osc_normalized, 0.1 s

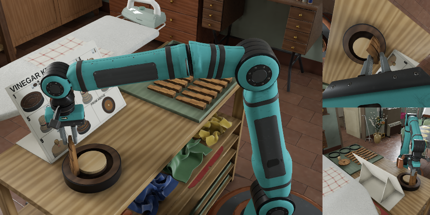R 599 451 149, 0 0 -100, 68 73 0, 21. Camera -172 965 938, 49 -63 -60, -79 -62 0

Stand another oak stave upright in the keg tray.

[0.001, 0.002, 0.084, 0.000, 0.000, 0.000, 0.61]
